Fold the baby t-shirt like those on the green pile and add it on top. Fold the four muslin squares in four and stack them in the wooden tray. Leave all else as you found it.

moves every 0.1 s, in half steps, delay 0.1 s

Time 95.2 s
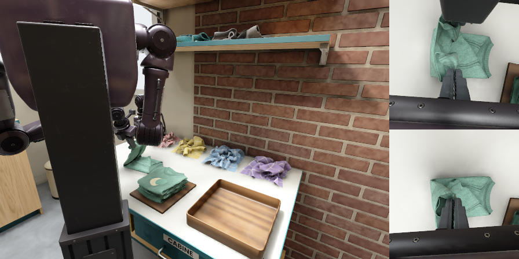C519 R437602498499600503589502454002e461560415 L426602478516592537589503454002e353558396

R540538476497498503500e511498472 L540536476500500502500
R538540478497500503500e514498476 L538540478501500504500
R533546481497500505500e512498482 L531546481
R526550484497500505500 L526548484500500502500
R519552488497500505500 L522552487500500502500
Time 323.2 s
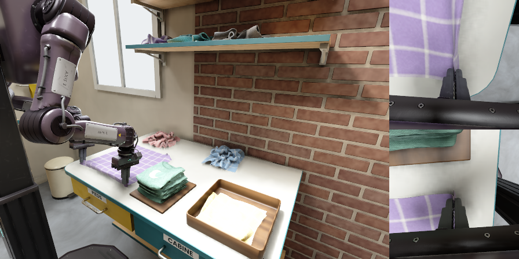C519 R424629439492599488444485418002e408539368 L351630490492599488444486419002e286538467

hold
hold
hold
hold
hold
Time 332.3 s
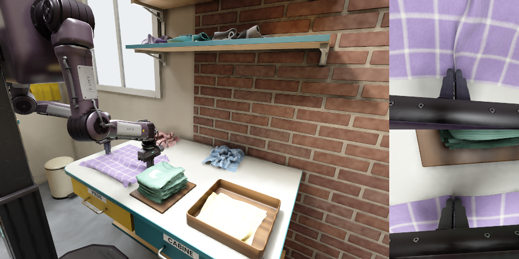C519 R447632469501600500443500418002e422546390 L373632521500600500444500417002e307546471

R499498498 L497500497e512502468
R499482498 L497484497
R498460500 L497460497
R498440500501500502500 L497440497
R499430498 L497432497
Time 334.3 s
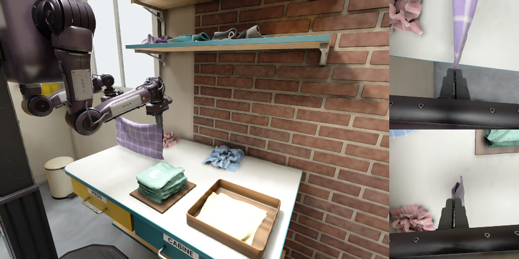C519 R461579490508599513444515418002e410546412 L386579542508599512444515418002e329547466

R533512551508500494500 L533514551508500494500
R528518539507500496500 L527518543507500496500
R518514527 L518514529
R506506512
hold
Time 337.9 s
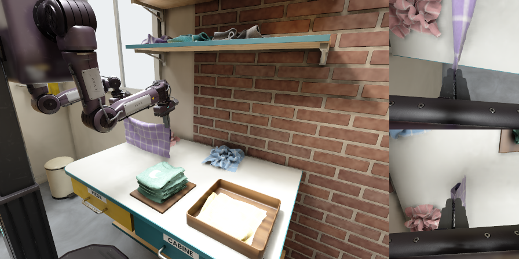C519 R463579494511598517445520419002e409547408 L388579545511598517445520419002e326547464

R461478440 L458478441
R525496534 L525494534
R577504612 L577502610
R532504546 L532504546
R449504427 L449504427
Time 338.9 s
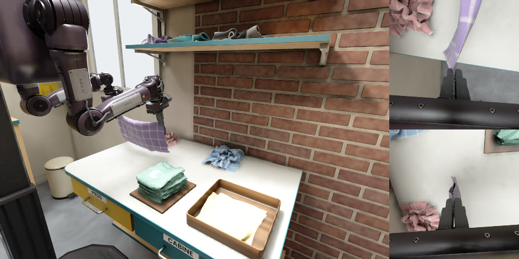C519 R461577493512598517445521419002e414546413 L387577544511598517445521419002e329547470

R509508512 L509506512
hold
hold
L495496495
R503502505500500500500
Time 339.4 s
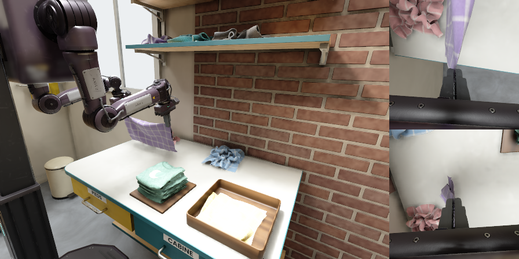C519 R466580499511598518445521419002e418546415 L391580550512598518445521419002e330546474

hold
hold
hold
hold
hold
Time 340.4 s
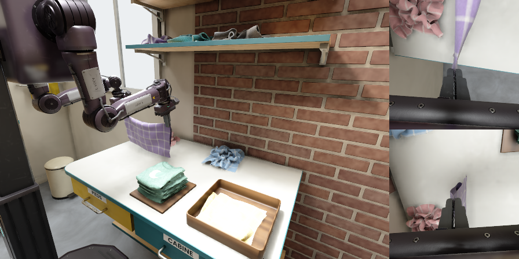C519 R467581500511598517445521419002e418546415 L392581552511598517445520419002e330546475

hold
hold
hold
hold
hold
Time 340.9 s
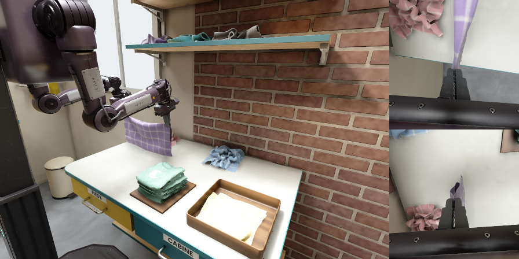C519 R467581500511598517445521419002e418546415 L392581552511598517445520419002e330546475

hold
hold
hold
hold
hold
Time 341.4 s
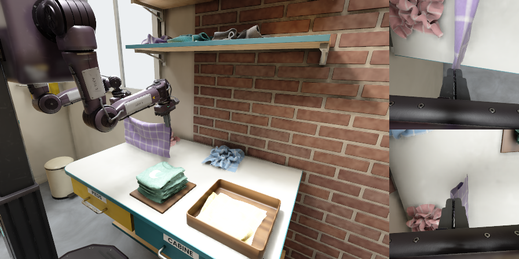C519 R467581500511598517445521419002e418546415 L392581552511598517445520419002e330546475

hold
hold
hold
hold
hold
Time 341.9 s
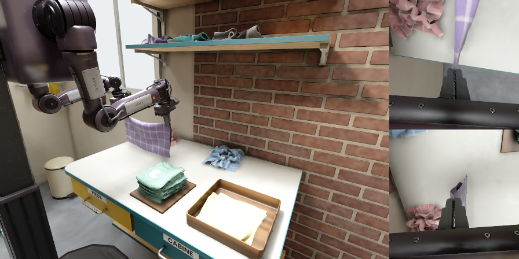C519 R467581500511598517445521419002e418546415 L392581552511598517445520419002e330546475

hold
hold
hold
hold
hold
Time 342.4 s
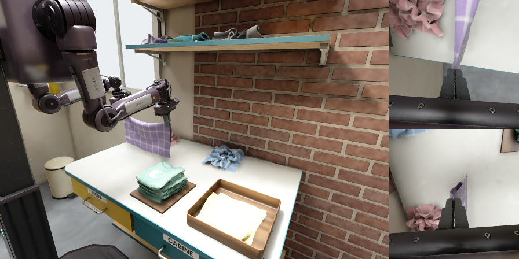C519 R467581500511598517445521419002e418546415 L392581552511598517445520419002e330546475

hold
hold
hold
hold
hold
R500378500e491492541 L500378498
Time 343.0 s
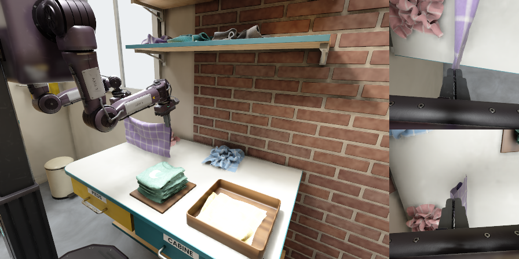C519 R467581500511598517445521419002e418546415 L392581552511598517445520419002e330546475

R500296500e495482575 L500296498e590480519
R495456497e508496510 L499454496e512496511
R497654497 L499652498e427516495
R497650495 L494650499
R497554495 L495554497
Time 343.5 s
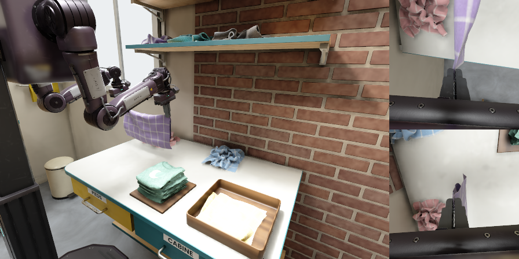C519 R467574501511598517445520419002e419546416 L392574552511598517445520419002e333546475

hold
L499500496
hold
hold
hold
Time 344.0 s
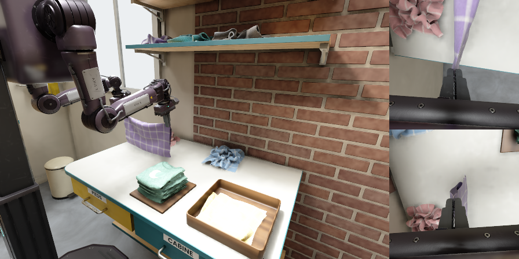C519 R467581500511598517445521419002e419546413 L392581551511598517445521419002e330546475

hold
hold
R499514498502500499500 L499514498502500499500
R497532495505500497500 L497530495503500497500
R492542490505500495500 L493540488505500495500
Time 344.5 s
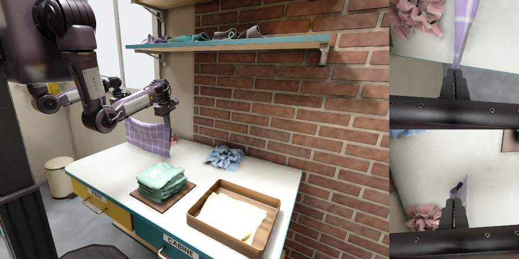C519 R467582500512598518445521419002e419546412 L392582552512598518445521419002e329546475

R488544483507502496500 L488544481508500494500
R481540469509502496500 L478540470508500494500
R473534459510500494500 L472534461508500494500
R469532456508500494500 L469532456508502494500
R469530456505500495500 L469530456507502496500
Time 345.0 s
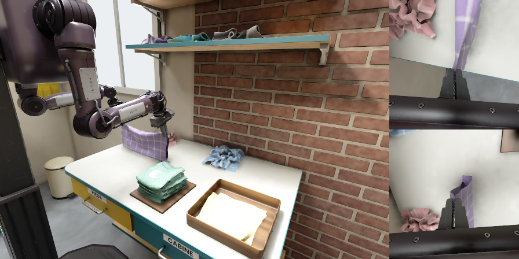C519 R463594494516596524446529421002e419547397 L388594545516596523446529421002e315547470

R471530458505500497500 L471532456505500495500
R472532461507498497500 L473532459505500495500
R473534459507500496500e510482441 L472532461505500497500
R471534458505500495500 L472534461507500497500e441478499
R472536461505500495500 L473536459507500496500e444476501
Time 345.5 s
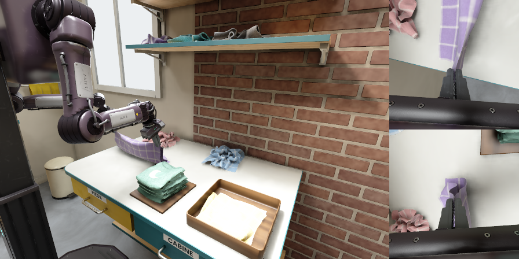C519 R455603483520593530447536423002e421543379 L380603534520594529447535423002e296543466

R474538461507500496500 L472538461507500496500
R476540462507500496500 L476540464505500495500
R476540464505500495500 L477542466505500495500
R477542468505500495500 L477542466507500496500
R477546468507500497500 L477544468507500497500
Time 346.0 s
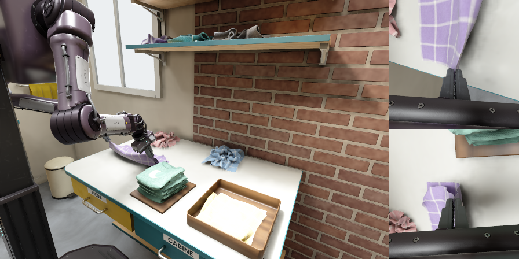C519 R448614472524591535449542425002e427537367 L373614524524591534449542425002e283536467

R480546471507500497500 L478546470505500495500
R482548473505500497500 L482548473505500497500
R487542478503500497500 L487542478
R489530485 L491530486
R494516492 L494516492500500498500
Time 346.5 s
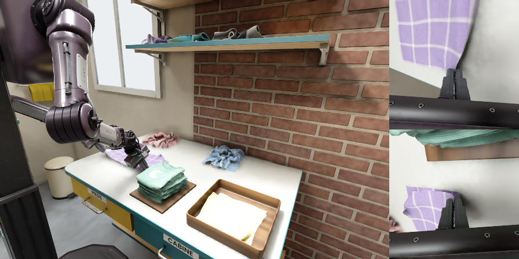C519 R443627465527588539450547427002e426536364 L368627516526588538450547427002e280535466

hold
L499500498
hold
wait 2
R500500500500500500514 L500498498500500500514
hold
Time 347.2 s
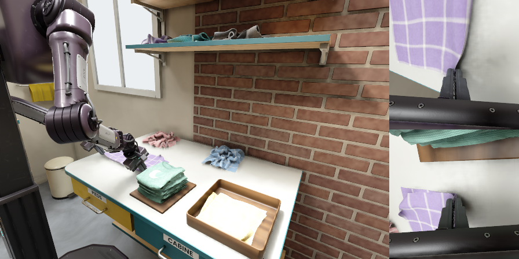C519 R442629464527588539450547427002e426536365 L367629515527588538450547427002e280535465

hold
L498500500
R499498498
hold
hold
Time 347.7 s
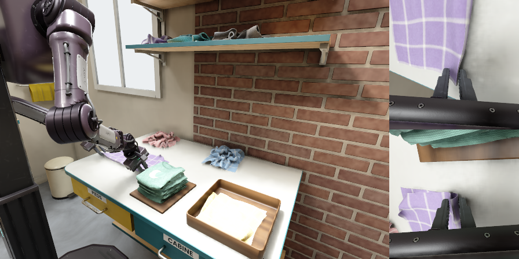C519 R442629464527588539450547427016e426536365 L367629515527588538450547427016e280535465

hold
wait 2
R496498493495500503504 L496496493497500503504
R491494486490500506506 L491494486492500508506
R488490481488500509500 L486490480487500511500
R485486478483498512511 L485484478483498512511
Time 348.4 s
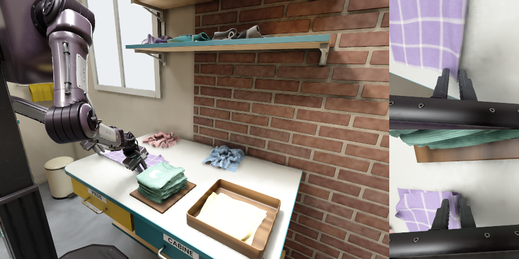C519 R441628462524591534448542425018e426536364 L366628513523591534448542425016e280535465

R486472480480500514500e482500496 L487470478481498512500
R489456487480500514505e472502498 L491456484481500512506
R495446497483500512500e466508506 L497448493483502512500
R500442508485500511505e454518522 L507442506483500510505
R511442523486500509500e444530549 L520440519485500511500
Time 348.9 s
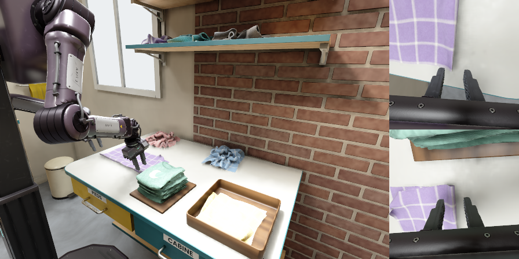C519 R438617459512598518445522419037e421536364 L364617510512598518445522420037e281535461

R518444537486500509503e442536575 L531444528485500511504
R520460546486500509500 L535460535486500509500
R520476548488500509500 L537478537488500509500
R521488550490500506500 L538490540492500508500
R520496554493500504503 L538494542495500505500
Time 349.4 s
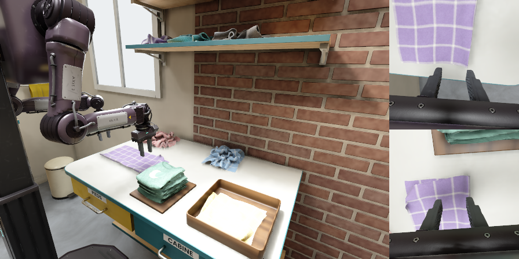C519 R444606471503600506444506418040e408545383 L373607519503600505443506418041e305544454

R522498556495500503500 L537498545495500503500
R522498556495500503500 L539498546495500503503
R519498550 L534498541
R516498539498500501500 L525498533498500501500
R508498520 L513498515
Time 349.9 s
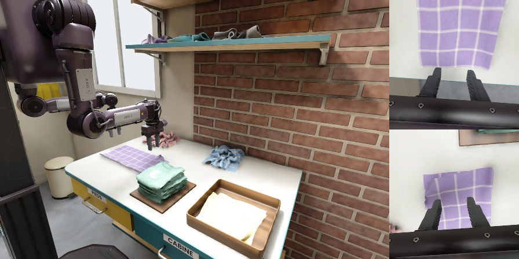C519 R450606487500600500444500417043e414547404 L384606532500600500443500418044e322547467

hold
hold
hold
hold
hold
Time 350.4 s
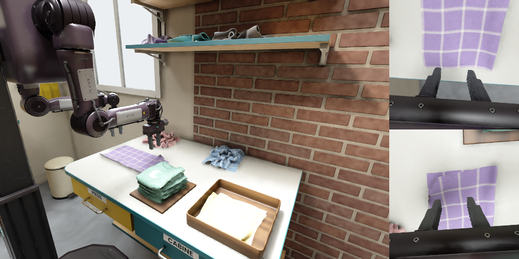C519 R450606488500600500444500417043e415547405 L384606532500600500443500418044e323547468

hold
hold
hold
hold
hold
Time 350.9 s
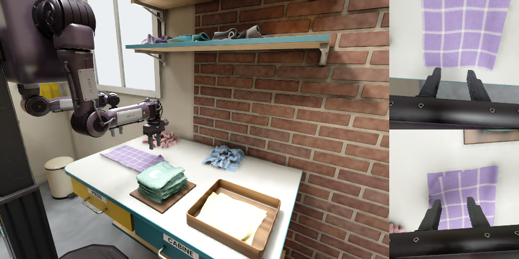C519 R450606488500600500444500417043e415547405 L384606533500600500443500418044e323547468

R501510513
R501520531
R503528548
R503534558
R502538562
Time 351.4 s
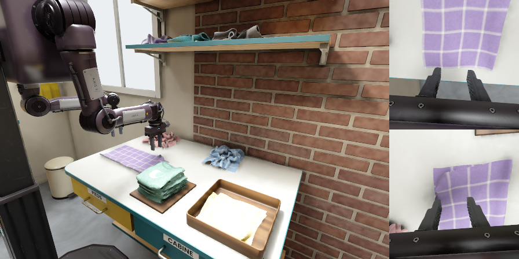C519 R451612496500600500444500417043e419547410 L384606533500600500443500418044e323547468

R501536560500500500500
R501528549
R500520535
R500510516
hold
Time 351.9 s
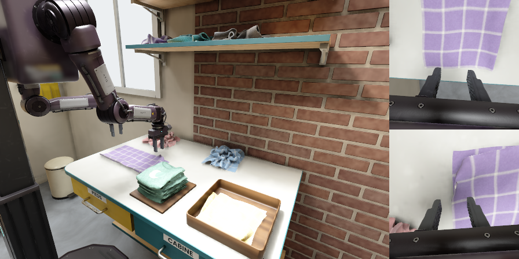C519 R451620510500600499444499417043e426542426 L384606533500600500443500418044e323547468

hold
hold
hold
R502500492500500500486
R504500484500500500467
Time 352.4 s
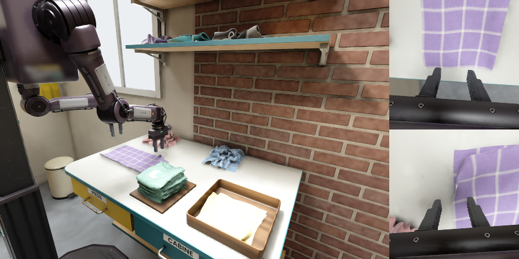C519 R452620509500600500444500417043e426543426 L384606533500600500443500418044e323547468

R505504481
R505508479500500500460
R506514483502502499470
R505522487
R502526492500500500500
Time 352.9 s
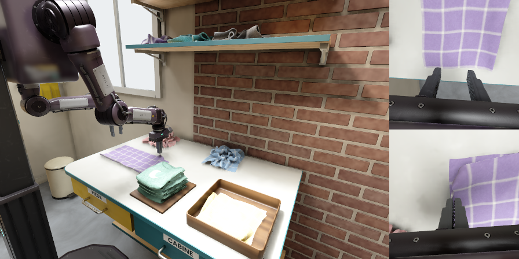C519 R453623505500600501443501418000e426544422 L384606533500600500443500418044e323547468

R503524497
R500522498
R500522498
R499518498
R499514498
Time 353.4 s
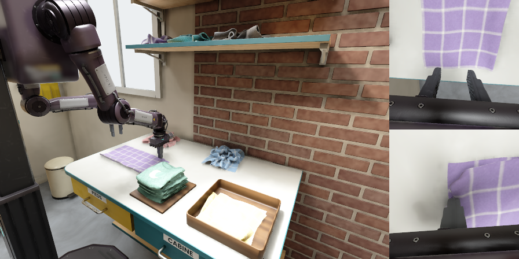C519 R454631505500600500443500418000e428543424 L384606533500600500443500418044e323547468

R499508498
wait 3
R499500498
R499502498
R499504498
R499504498500500500513
R502504500
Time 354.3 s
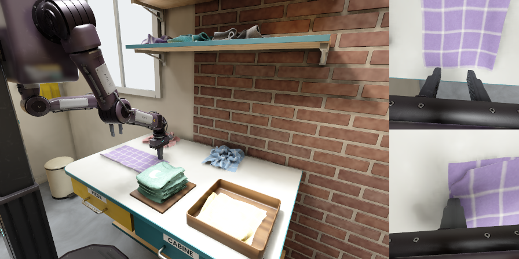C519 R454632505500600501443501418000e428542425 L384606533500600500443500418044e323547468

R503504503500500502518
R503504505
R503502505500500500524
R503502503
R502502500500500500506
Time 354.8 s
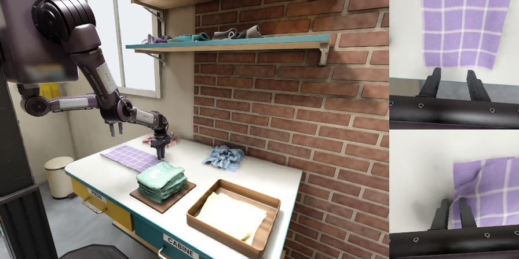C519 R455632507500600500443500418024e429541427 L384606533500600500443500418044e323547468

R502504500 L499498498
R504504501500500500506
R503502503
R503504503
hold
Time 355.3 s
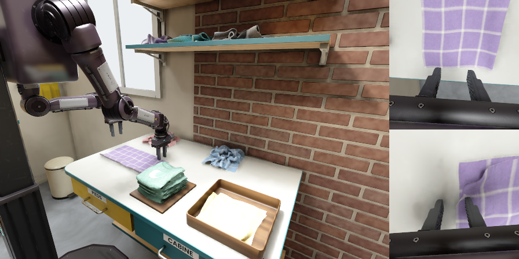C519 R455632508500600500443500418036e430540430 L384606533500600500443500418044e323547468

hold
hold
R500494498500500500494
R501490496502500500484
R499486494
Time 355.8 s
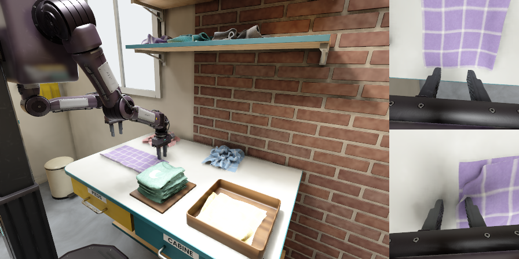C519 R456631508500600500443500418036e430540430 L384606533500600500443500418044e323547468

R496484489500498498478
R495486485
R494492482500500500490
R494496480
R495498478
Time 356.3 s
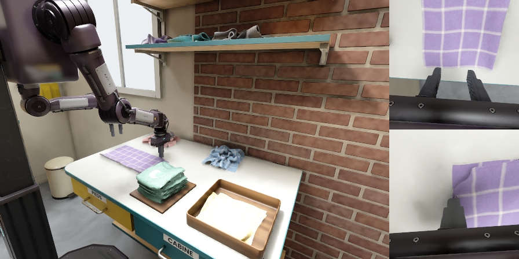C519 R455629505500600500444500417000e428542425 L384606533500600500443500418044e323547468

R496502481
R497504487
R497504493
hold
hold
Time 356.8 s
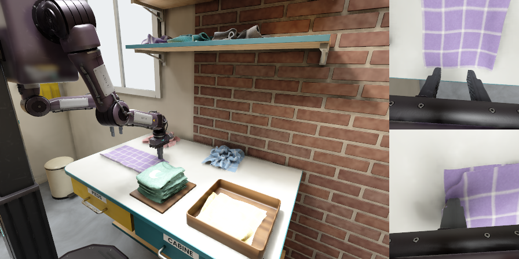C519 R454630501500600500444500417000e427544421 L384606533500600500443500418044e323547468

hold
R499502498
R498506500
R500508500
R500506500
hold
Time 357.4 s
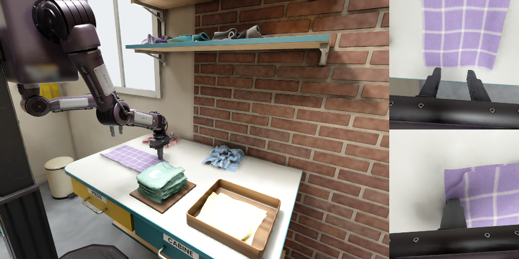C519 R454631502500600500444500417000e428543422 L384606533500600500443500418044e323547468

R498500500
hold
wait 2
R500502498
R500504498
R499506498
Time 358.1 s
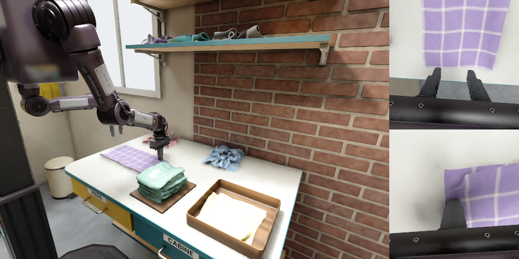C519 R454632502500600500444500417000e428543422 L384606533500600500443500418044e323547468

R499506498500500500513
R502506500
R505506505500500502519
R505506505
R503506503500500500525
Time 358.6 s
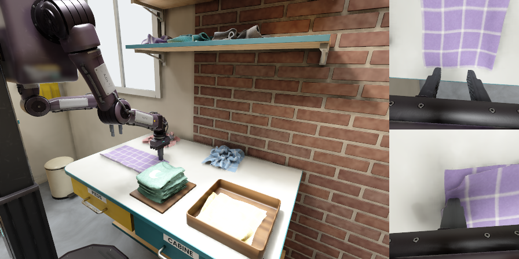C519 R455632503500600500444500417000e429543424 L384606533500600500443500418044e323547468

R503506503
R504506501500500502506
R502504500500500502500
R502506500500500500506
R503506503
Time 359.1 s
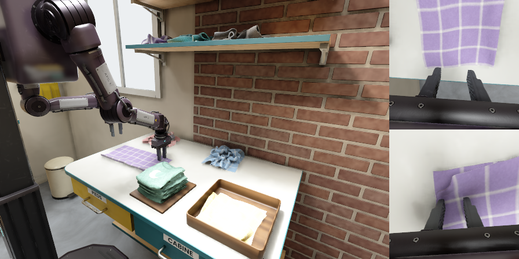C519 R456632505500600500444500417030e429542426 L384606533500600500443500418044e323547468

R504506501
hold
R500504498
hold
hold
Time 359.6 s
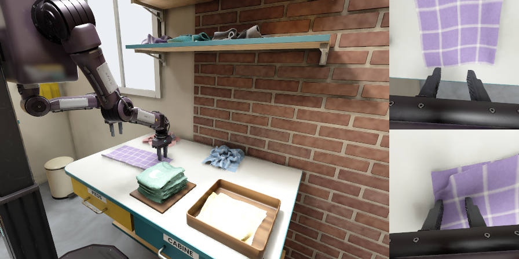C519 R457632506501600501443501417036e430541427 L384606533500600500443500418044e323547468

hold
R499484496500500502505
R499466494498500501514
R497448493
R492436490500500502524
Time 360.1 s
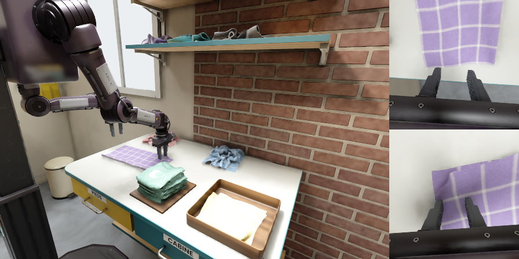C519 R457627505500600500443500418036e429543424 L384606533500600500443500418044e323547468

R488432483
R480438473500500500520
R470442462
R463446457498500501505
R464458459
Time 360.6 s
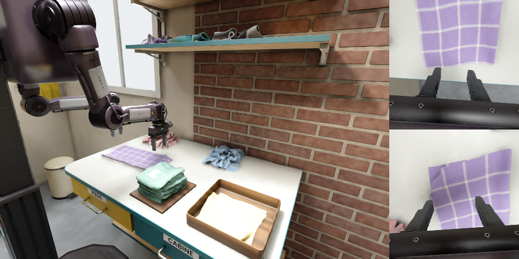C519 R453611500500600500443500418070e422546416 L384606533500600500443500418044e323547468

R469470466500500500500
R482484481
hold
hold
hold
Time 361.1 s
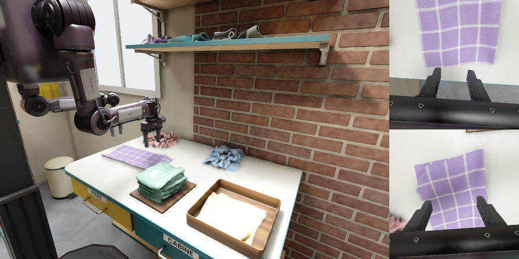C519 R446604493499600500443500418075e415547409 L384606533500600500443500418044e323547468

hold
B500499503
B499495510
B499490521
B498485532
